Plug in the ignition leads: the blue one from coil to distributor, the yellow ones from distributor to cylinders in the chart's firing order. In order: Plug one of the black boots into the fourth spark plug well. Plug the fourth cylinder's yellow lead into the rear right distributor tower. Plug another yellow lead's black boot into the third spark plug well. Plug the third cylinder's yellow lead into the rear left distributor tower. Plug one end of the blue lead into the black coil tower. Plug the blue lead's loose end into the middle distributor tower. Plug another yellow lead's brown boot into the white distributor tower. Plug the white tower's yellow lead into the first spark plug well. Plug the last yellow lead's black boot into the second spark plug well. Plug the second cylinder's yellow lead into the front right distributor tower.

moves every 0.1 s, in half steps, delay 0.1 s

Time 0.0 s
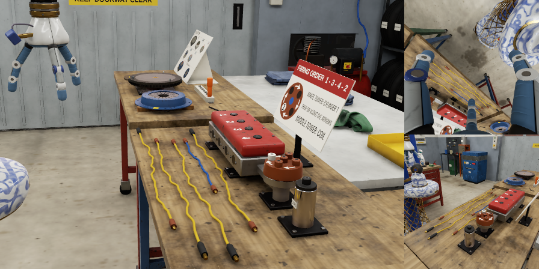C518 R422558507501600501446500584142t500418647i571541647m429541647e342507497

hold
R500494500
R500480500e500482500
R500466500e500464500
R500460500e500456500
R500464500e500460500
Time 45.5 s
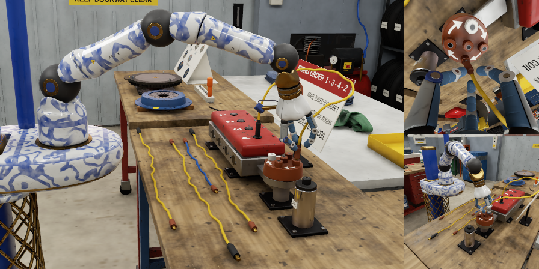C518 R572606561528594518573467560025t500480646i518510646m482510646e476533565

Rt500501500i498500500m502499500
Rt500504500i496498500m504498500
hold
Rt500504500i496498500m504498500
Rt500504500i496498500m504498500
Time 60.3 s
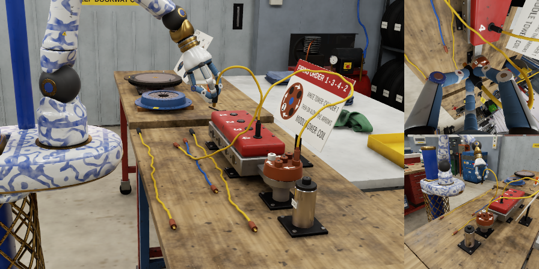C518 R514583603549585482581448472012t500487644i515504644m487503643e422492583

R553522591499516493500
R554524587499514493500
R556526586499510496500m514498493
R558526584499508496500
R560528578499508496500
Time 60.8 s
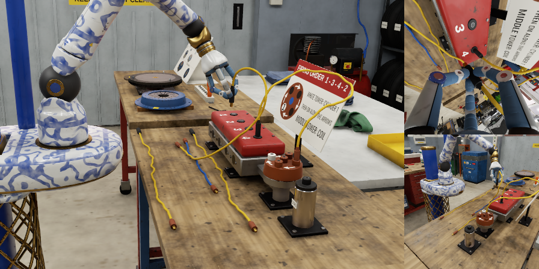C518 R528589628550582473572443460012t500487644i514504644m487503643e452505591

R556538560499506496500
R549548538
R537548512500500497500e535544519
R525542493m515498492
R513524490
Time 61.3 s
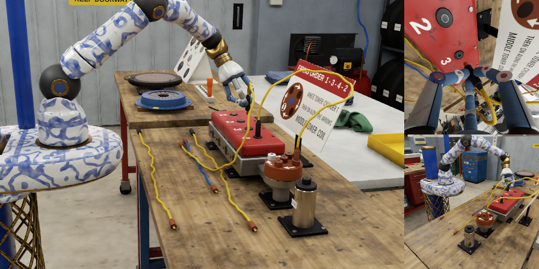C518 R544601644549581468568441457012t500487644i514504643m487503643e467521604

hold
hold
hold
hold
Ri485495491
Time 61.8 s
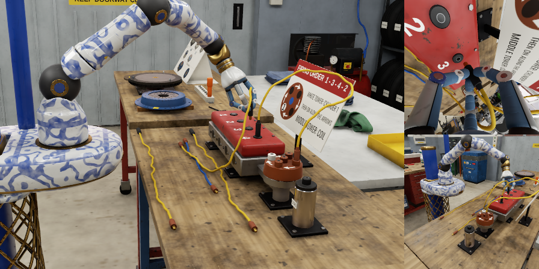C518 R546604643550581469568441457012t500487644i514504643m487503643e468523604

R500500500498500501500
Rm516499492
R499506498496500501500
R499510498494500502500
R499512498492500503500
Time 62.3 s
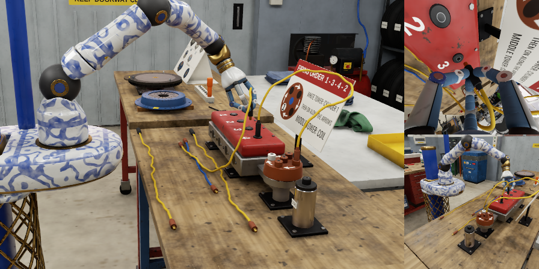C518 R545605643550581468569441458012t500487644i514504643m487503643e468523604

R499514498490500503500
R499514498490500503500
R498516501491500502500
R499516498
R499514498i485494491
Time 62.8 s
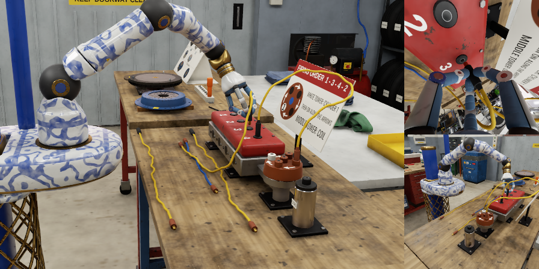C518 R545609643547579461570440463012t500487644i514504643m487503643e470527608

R500514500
R500512500
hold
hold
R500502500
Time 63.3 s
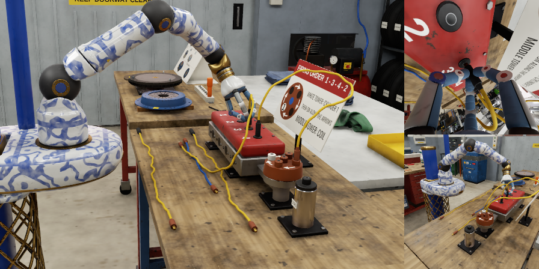C518 R545612643547579461570439463012t500487644i514504643m487503643e471529609

hold
Rt500503499i482493489m519497489
R502502499t500505498i480493487m521496487
R502504499i480492487
R502508499
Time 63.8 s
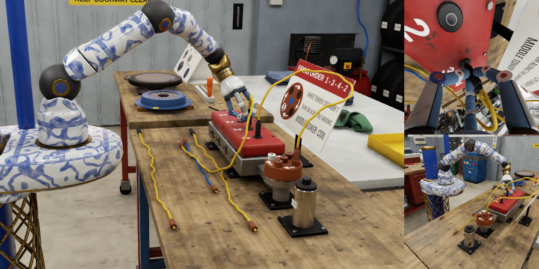C518 R545612643547579461570439463011t500487644i514504643m487503643e471529609

R502510499498500501500
R503510500495500504500
R504512502495500506500t500503499
R502512496504500499500
R498512491514500495500
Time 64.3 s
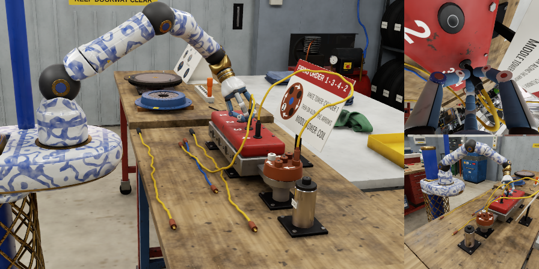C518 R545613643546579459572440464010t500488643i514504643m487504643e471531610

R501510492508500501500i479493487m520494488
R506506498501500507500
R503508500495500504500
R498508501491500495500
Rt500502500
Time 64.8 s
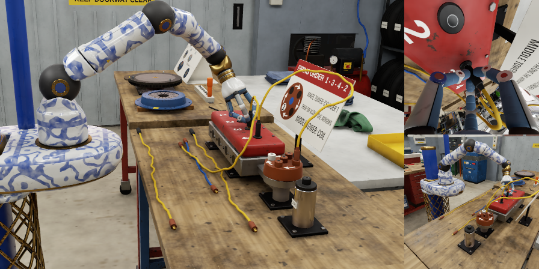C518 R545614643546580462571441462010t500489643i514504643m488504643e471529608

hold
Ri479493486
Rt500502499
hold
hold
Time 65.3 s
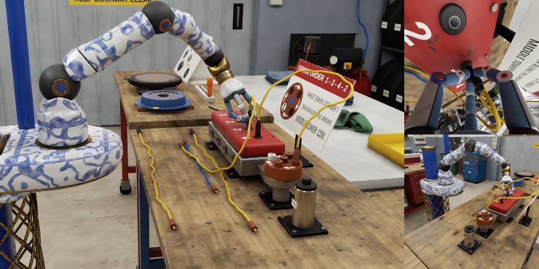C518 R545614643548578460570438464010t500489644i514504643m488504643e471530610

R500502500t500501500i487496494m512496494
R500498500501500502500t500500501i499500500m501500500
R502490499507500509500t500499500i501500500m500501500
R505482496515500516500t500499500i501501500m499501500
R506478495517500519500t500498499
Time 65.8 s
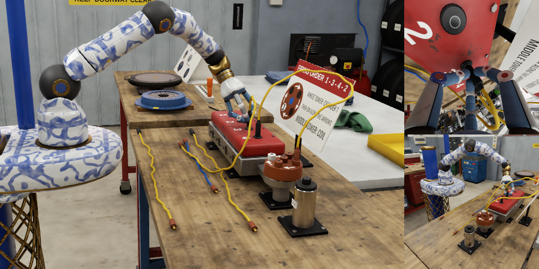C518 R545613643545580462572441462013t500488644i516505643m486505644e471529608

R508476494517500522500e515502463
R508478494517502522500t500499500m501501499e519510465
R508478494517502522500
R506480495516500521500
R506482495515500516500t500499500i499500500
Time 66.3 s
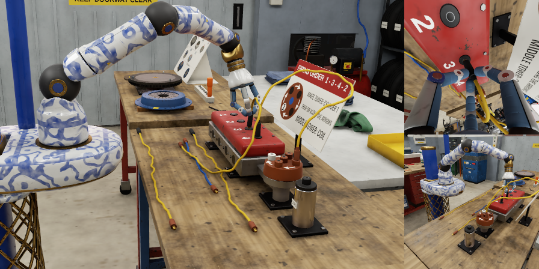C518 R546607642528593476581464454015t500486644i516505643m485506643e474530599

R503488498510500510500i498499499
Rt500495502i501502502m498502502
Rt500494503i503504503m497503503
Rt500497502i502505503m497504503
R502500499t500502501i498501502m501501502
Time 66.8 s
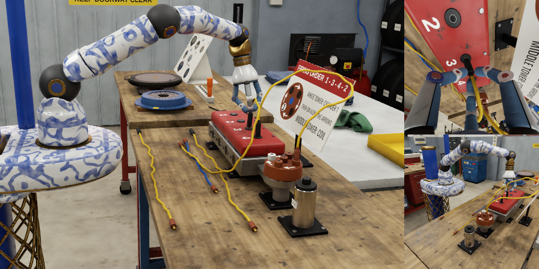C518 R547605642520597484584474452018t500483645i516506644m485507644e476531597

Rt500504501m503500501
Rt500504500i496498500m503498500
Rt500505500i495498500m504498500
Rt500505500i495498500m504498500
Rt500504500i496498500m504498500
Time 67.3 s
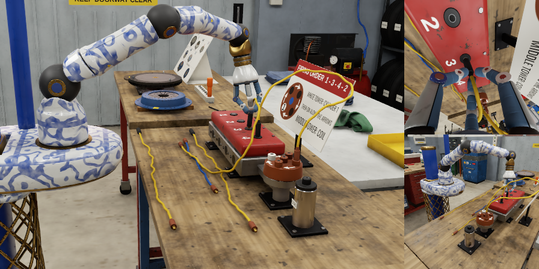C518 R547605641520597484584474452016t500485647i514508647m486508646e476531597

Rt500501500i499499500m501499500
Rt500507497i491494495m509494495
Rt500512493i485491490m516491490
R498502501t500509496i490494494m512493494
R495508504i490494494m511493494
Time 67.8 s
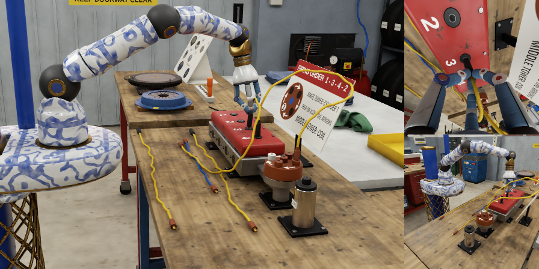C518 R547605641520597484584474452005t500490646i508504646m489506646e476531597

R492518506t500509495i489494493m512493493
R494528505t500510495i488493492m514492492
R497538502t500510495i487492492m515491492
R500546500500500503500i486491491m515490491
R503550498t500510495i485490491m516489491
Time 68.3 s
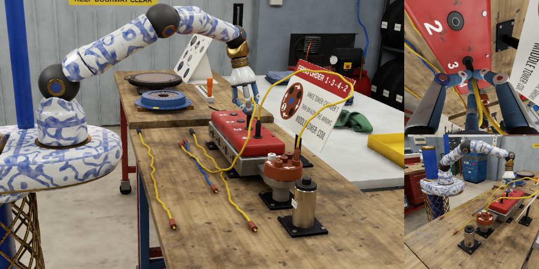C518 R545607643521596484583473452004t500492645i508505645m490508645e476531597

R500546500t500510495i484489490m517487490
R498544501t500509495i482488488m518485489
R500542497t500509495i482486488m519484489
R502542493t500509495i481486487m520483488
R507542492t500510494i480485486m521483487
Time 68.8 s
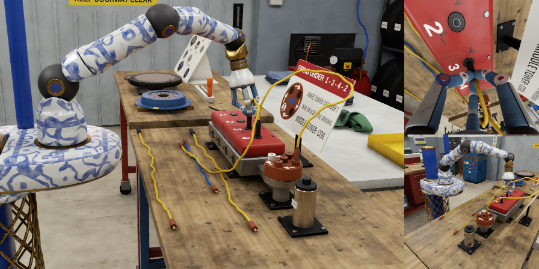C518 R545609643522596484583473452005t500496643i508508645m490511645e476531597

R511542494t500511494i479484485m522482486
R510542500t500512493i478484484m522482485
R510542503i477484483m523481484
Rt500514492i476483482m524481483
Ri475483481m525481482
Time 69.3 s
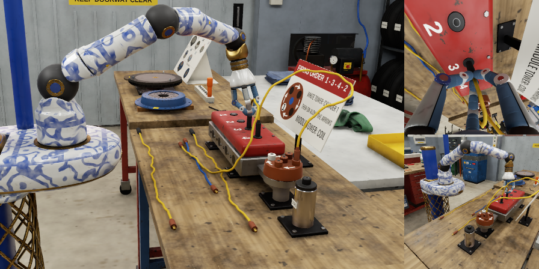C518 R545608643522596484583473452004t500495643i508508645m490511645e476532598

Rt500515491m526480482
R508542501t500516490i474482479m527480480
R508540501i473482478m528479479
R506528501t500517489i472481477
R503516500t500518488i471481476m529478477
R502504499
R499494498t500520487i470480474m531478475
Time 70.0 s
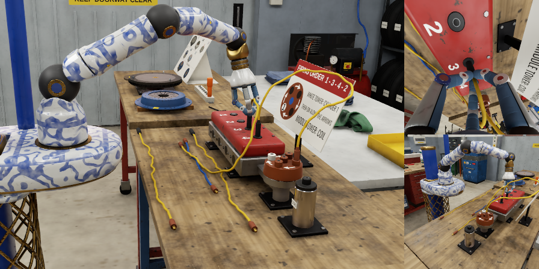C518 R545608643521596484584474452004t500495643i508507645m490510645e476531598

R497494500t500521486i469481473m531478474
hold
Rt500513491i478490483m523483482
Rt500496499i497500496m506493495
Rt500484502i511508501m492501500
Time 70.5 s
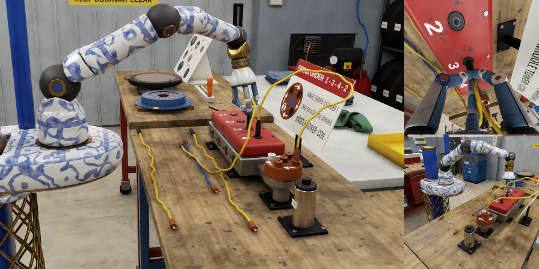C518 R545607643520597484584474452002t500494644i508502645m490509646e475531597

Rt500483503i513511502m490503501
Ri513512503m489504502
Rt500495501i506505502m494503501
Rt500499500m498501500
Ri499499500
